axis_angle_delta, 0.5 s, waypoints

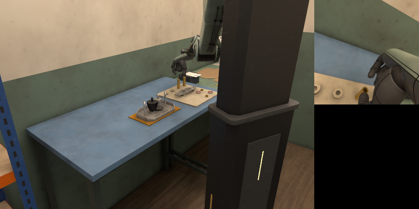R 747 -223 92, -2 15 -99, 99 12 -1, 25, tips 22 26 129, 22 87 130, 8 53 89, -13 48 80. Base. Camera -642 552 593, 83 -37 -40, -42 -91 -2

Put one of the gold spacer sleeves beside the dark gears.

position: 0.9 -0.9 -1.2; rotation: -0.73 -0.50 -0.45 1.0; thumb: 0.0 0.0 0.0; index: 0.0 0.0 0.0; middle: 0.0 0.0 0.0; ring: 0.0 0.0 -0.1
base: 0.0 0.0 0.0
